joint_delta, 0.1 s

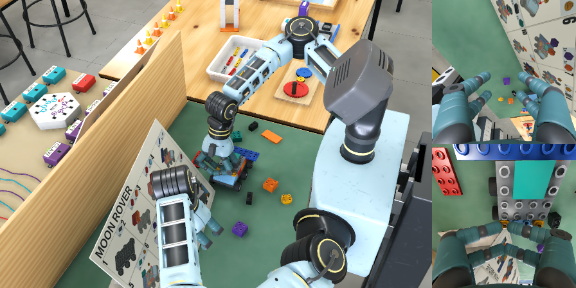R joints 106 45 -115 116 -80 60 67, 417 -96 956, 1 24 -97, -100 1 0, 5, tips 19 -10 109, 19 12 109, -19 6 107, -19 -6 107. L joints 123 70 -104 131 -59 86 41, 331 184 1095, -8 -25 -97, 95 -32 1, 43, tips 19 30 131, 19 -29 131, -19 -30 131, -19 30 131. Torso joints 718. Base. Camera 39 718 1973, 29 -64 -71, -92 -39 -3

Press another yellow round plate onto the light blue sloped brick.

R502500502501502502501504t500497500i500503500m500502500r500497500 L500500500500500500500501t500500500i500500500m500501500r500500500 B500500500
